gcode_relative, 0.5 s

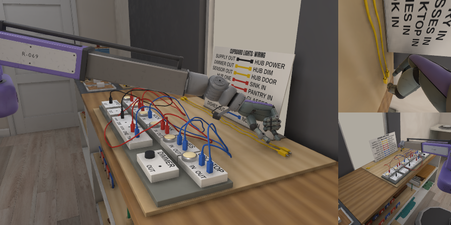R 779 -537 892, -15 -78 -61, 98 -18 -1, 8, tips 15 29 122, 15 67 123, 6 37 87, -8 31 78, -18 32 71. Base. Camera 118 -1005 1212, 51 81 -30, 84 -54 -1

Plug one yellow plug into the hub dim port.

G91 G1 X-0.2 Y-1.9 Z-22.7 A-0.3 B-0.4 C0.5 S7.9
